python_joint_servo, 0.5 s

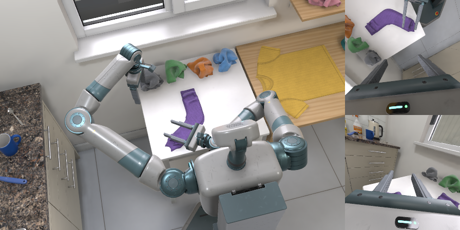R joints 61 13 -107 130 153 73 79, 459 190 888, 65 74 -15, 76 -64 11, 65. L joints 115 48 -93 102 110 -101 122, 567 286 1099, 0 0 -100, -92 40 0, 110. Torso joints 636. Base. Camera -485 254 2536, 52 -5 -85, -22 -97 -8
right.servo_j([1.071, 0.228, -1.868, 2.272, 2.674, 1.266, 1.381])
right.gripper.move(0.065)
left.servo_j([2.014, 0.839, -1.630, 1.780, 1.916, -1.771, 2.132])
left.gripper.move(0.110)
torso.move(0.636)
base.move(0.000, 0.000, 0.000)

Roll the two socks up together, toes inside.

right.servo_j([1.043, 0.198, -1.883, 2.304, 2.815, 1.401, 1.448])
left.servo_j([2.012, 0.840, -1.631, 1.782, 1.915, -1.769, 2.132])
torso.move(0.637)
